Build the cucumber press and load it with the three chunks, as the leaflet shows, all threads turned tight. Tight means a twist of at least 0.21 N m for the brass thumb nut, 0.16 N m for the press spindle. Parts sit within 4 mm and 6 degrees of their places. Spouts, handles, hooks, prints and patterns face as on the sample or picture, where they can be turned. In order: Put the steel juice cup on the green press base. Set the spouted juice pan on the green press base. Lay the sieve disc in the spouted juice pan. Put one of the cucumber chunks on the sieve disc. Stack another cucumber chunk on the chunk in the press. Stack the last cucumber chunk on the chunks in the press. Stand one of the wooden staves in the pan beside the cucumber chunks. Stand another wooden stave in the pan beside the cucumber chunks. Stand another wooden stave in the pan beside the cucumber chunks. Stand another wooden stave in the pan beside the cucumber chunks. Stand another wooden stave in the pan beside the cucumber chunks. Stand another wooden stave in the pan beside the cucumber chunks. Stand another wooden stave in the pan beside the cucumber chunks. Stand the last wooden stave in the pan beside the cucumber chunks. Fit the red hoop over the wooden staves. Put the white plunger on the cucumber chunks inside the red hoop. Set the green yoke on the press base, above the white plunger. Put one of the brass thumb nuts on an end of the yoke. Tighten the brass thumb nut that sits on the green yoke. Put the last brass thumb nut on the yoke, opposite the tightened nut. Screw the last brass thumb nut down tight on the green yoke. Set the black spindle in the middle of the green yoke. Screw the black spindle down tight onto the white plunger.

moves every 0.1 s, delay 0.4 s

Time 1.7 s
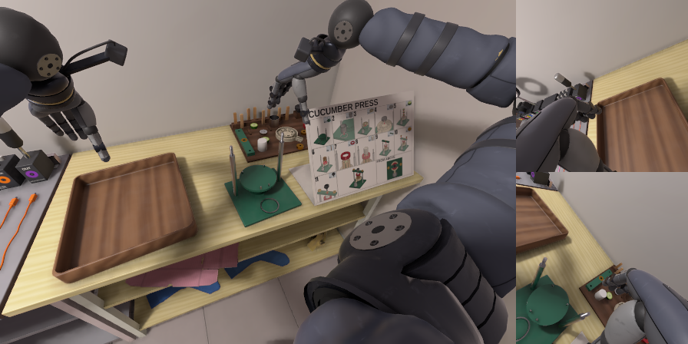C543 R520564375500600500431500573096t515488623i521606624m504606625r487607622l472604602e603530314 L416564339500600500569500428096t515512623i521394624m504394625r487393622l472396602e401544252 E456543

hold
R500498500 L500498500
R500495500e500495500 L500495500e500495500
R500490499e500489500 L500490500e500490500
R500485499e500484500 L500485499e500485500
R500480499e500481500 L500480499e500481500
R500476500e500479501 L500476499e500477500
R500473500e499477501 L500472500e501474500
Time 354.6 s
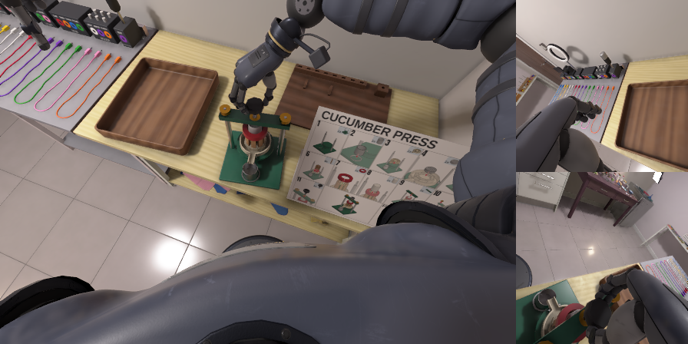C566 R499602338500600500406500467039t516520624i524573625m506574625r490543556l478541551e594546321 L409555341500600500545500411096t515512623i521394624m504394625r487393622l472396602e371538263 E488566

R500503500
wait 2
R500501500500516500500t502521495i498488497e509490495
R500501500500533500500e515478491
R501501500500539500500
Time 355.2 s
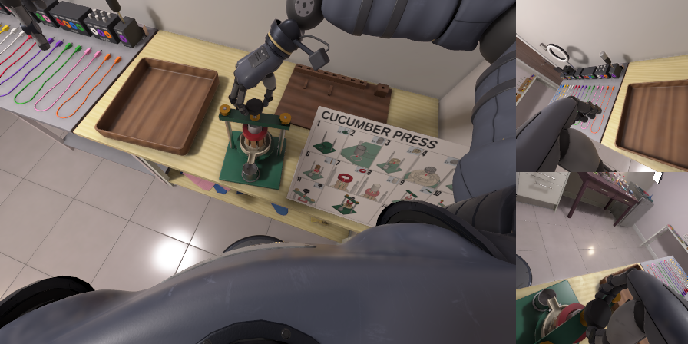C566 R498603338500600500406500467039t516520624i524573625m507573625r490543556l478541551e594546322 L409555341500600500545500411096t515512623i521394624m504394625r487393622l472396602e371538263 E488566

R501501500500536500500
R500501500500534500500e501481497
R501502499500534500500
R501502499500535500500
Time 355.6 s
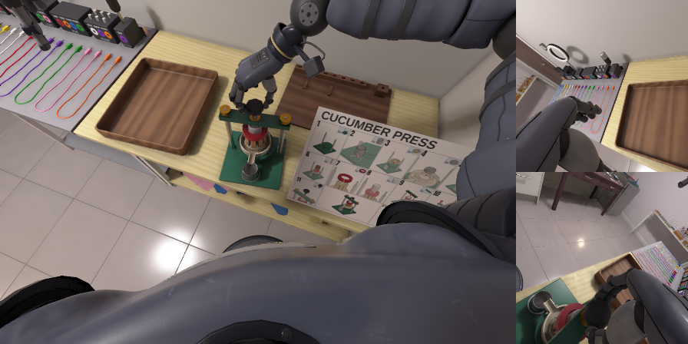C566 R498603338500600500400500496039t516519624i524573625m507573625r490543556l478541551e598540319 L409555341500600500545500411096t515512623i521394624m504394625r487393622l472396602e371539263 E488566

R500501500500537500500
R500501500500541500500
R500502500500547500500e472504516
R500502500500551500500
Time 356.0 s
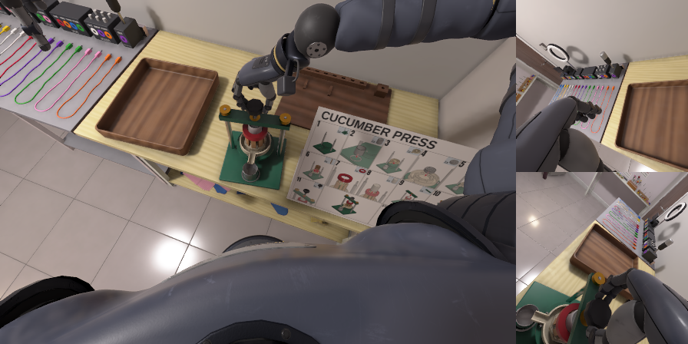C566 R499603338500600500411500545039t516520624i524573625m506573625r490543556l478541551e598535318 L409555341500600500545500411096t515512623i521394624m504394625r487393622l472396602e371539263 E488566

R500501500500552500500e454502519
R500501500500552499500
R500501500500552499500e449506515
R500502500499552499500e449495510
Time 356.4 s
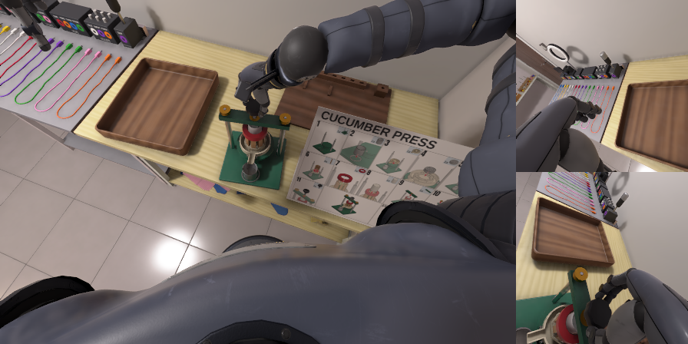C566 R498604338500600500454500589039t516520624i524573625m506573625r490543556l478541551e587537324 L409555341500600500545500411096t515512623i521394624m504394625r487393622l472396602e371539263 E488566

R500502500499551499500e449476504
R500501499500538499500e459474499
R500501499500519499500
hold
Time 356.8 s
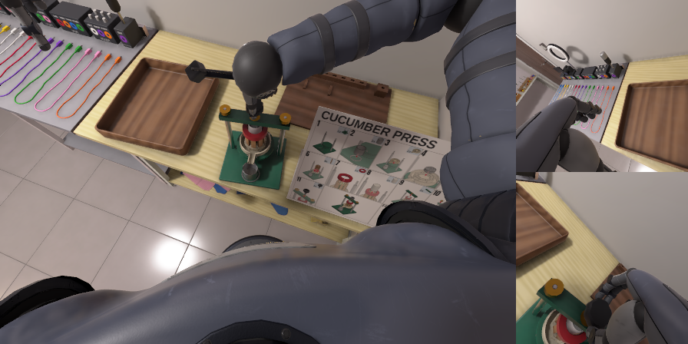C566 R498603338499600500517500598039t515519624i524573625m506573625r490543556l478541551e572539329 L409555341500600500545500411096t515512623i521394624m504394625r487393622l472396602e371539263 E488566

hold
Ri499489498
R500501500499499499500t501510498i499495499m500495499
R500501500499498499500t499500500i499500500m500501500
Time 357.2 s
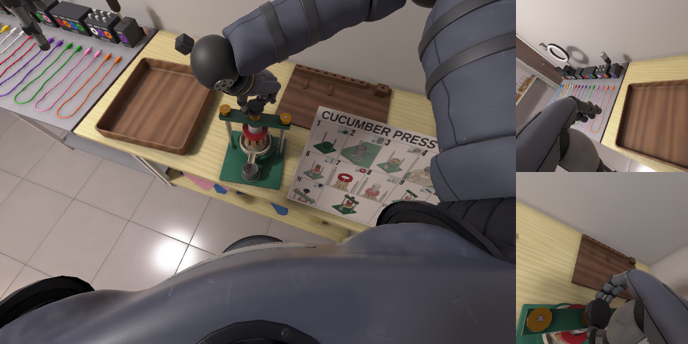C566 R499603339500600501565499576039t515519624i524573625m506573625r490543556l478541551e558530330 L409555341500600500545500411096t515512623i521394624m504394625r487393622l472396602e371539263 E488566

Rt499498500i500502500m500502500
R500501499500494500500t500498500i500503500m500503500
R500501500500475500500t500497500i500504500m500504500e516493498
R501500500499455500500t500496500i500504500m500505500r500499502l500499501
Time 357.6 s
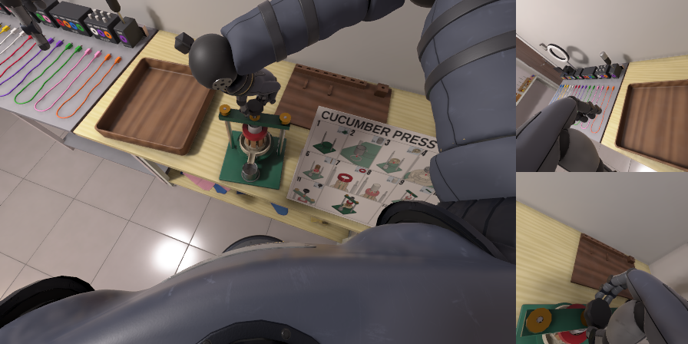C566 R498603339500600501565500576039t515519624i524573625m506573625r490543556l478541551e557530330 L409555341500600500545500411096t515512623i521394624m504394625r487393622l472396602e371538263 E488566

R501499499499445500500t500497500i500504500r500497504l500499503e545490491
R501499499500444500500r500498506l501497504
R501499499500443500500r500499504l501499505e554496484
R500500499500444500500
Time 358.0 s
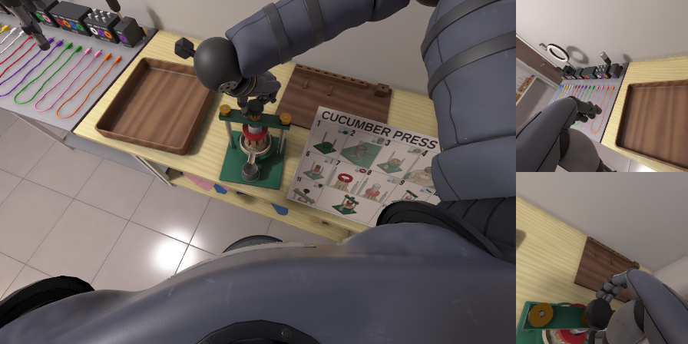C566 R498604339500600501552500586045t515516624i524576625m506577625r490543556l478541551e560529329 L409555341500600500545500411096t515512623i521394624m504394625r487393622l472396602e371539263 E488566

R500499500500448501500r500500502l500500502e542498482
R500500500500453501500r500500502l500500502e527491485
R500499500500459501500r500500502e513483488
R500499500500466501500r500500502l500500502
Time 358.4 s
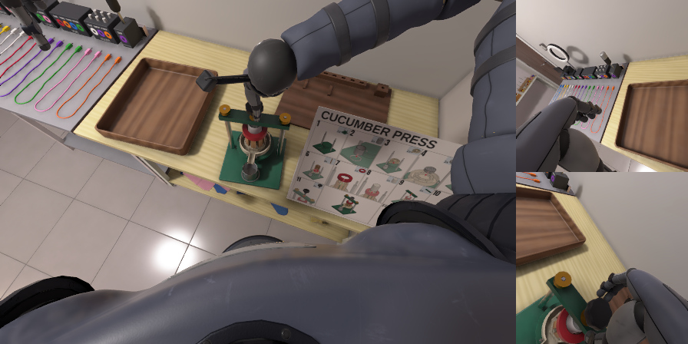C566 R498603338501600500464501593052t515513624i524580625m506580625r490540562l479539556e585526323 L409555341500600500545500411096t515512623i521394624m504394625r487393622l472396602e371539263 E488566

R499498501500472501500r500500502
R499499502500475500500e500498500
R500500501500474500500e507519503
R500500500500471500500e512539505
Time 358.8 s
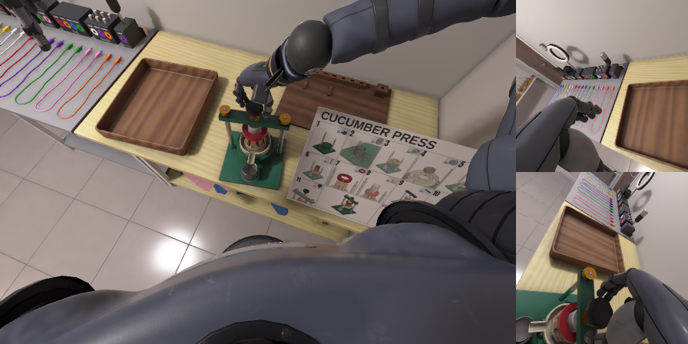C566 R498604338501600500415501552052t515513624i524580625m506580625r490540564l478539558e592521318 L409555341500600500545500411096t515512623i521394624m504394625r487393622l472396602e371539263 E488566

R501501500500468500500e510549506
R501500500500466500500e502547507
R501500500500460500500e490543510
R500500499500451500500
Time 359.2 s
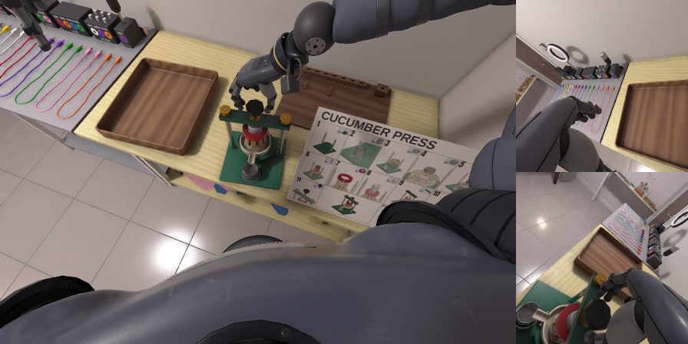C566 R498604339500600500402500522052t515513624i524580625m506580625r490540566l478539559e593523318 L409555341500600501545500411096t515512623i521394624m504394625r487393622l472396602e371539263 E488566

R499500499500445500500
R499500499500443500500t500501500i500499500m500499500e455507518
R499500500500443500500t500509500i500491500m500491500
R500499500501443500500t500504500i500499500m500498500
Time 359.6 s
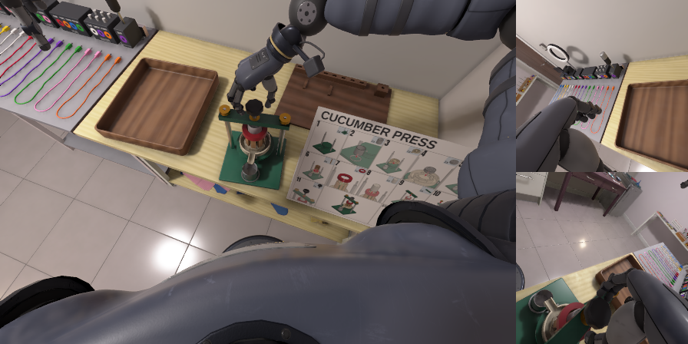C566 R498603338500600500407501463052t515513624i524580625m506580625r490540566l478539559e590545323 L409555341500600500545500411096t515512623i521394624m504394625r487393622l472396602e371539263 E488566

R500499500501458499500t501511499i500496500m500495499r500500498l501500498e460498509
R500500500501480499500t500498500i500495500m500495500r500500501l501500500
R500500500501496499500i500495500m500495500r500500501
R501500499501501499500t499504500i500499500m500499500r500500501
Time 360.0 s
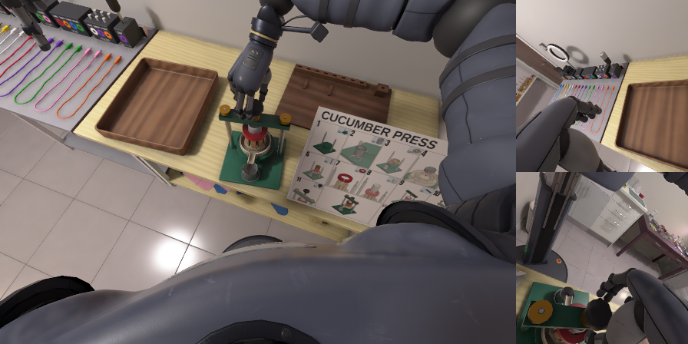C566 R498603338499600500464499407043t515517624i524575625m506576625r490540566l478539559e572548329 L409555341500600500545500411096t515512623i521394624m504394625r487393622l472396602e371539263 E488566

R501500500501502499500t500515498i499497499m500498499r500500498l500500498
R501500501500502499500t501523496i499494499m500494498r500500497
R500500501500516500500t502524495i499492498m500492497r500500497l501500497
R500500499500537500500t503523495i499489498m500489497r500500497e534498493
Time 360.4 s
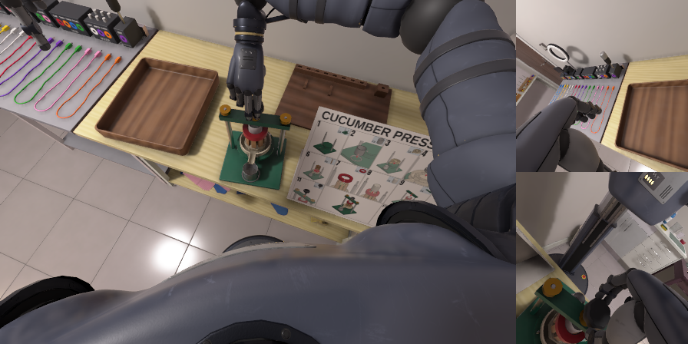C566 R498603338499600500491500400042t516516624i524573626m506573626r490540566l479539559e567548330 L409555341500600500545500411096t515512623i521394624m504394625r487393622l472396602e371539263 E488566

R500501499501552500500r500500497l501500497
R500501499500556500500m499489497r500500497
R500501500500557501500r500500497l500500498e547493482
R500501500500557501500r500500497l500500498e542483481
